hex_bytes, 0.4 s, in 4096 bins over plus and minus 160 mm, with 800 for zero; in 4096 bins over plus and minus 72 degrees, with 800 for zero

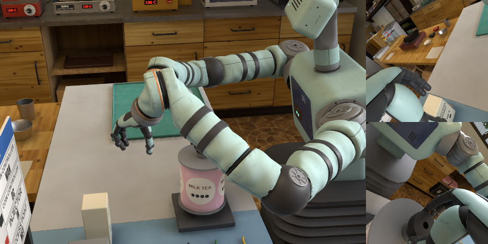R 44 554 951, 1 100 -1, 96 -1 -29, 39, tips 13 13 105, 18 65 105, 3 65 105. L -109 496 835, 8 99 15, 89 0 -46, 50, tips 13 -8 105, 18 -71 106, 4 -70 106. Base. Camera 776, -1 46 89, 100 1 0

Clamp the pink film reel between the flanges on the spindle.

805804800807809978BD48138D87B97F57697DB7FE78F7E98067FA8008008008005FF800800800800800800800800800800800800
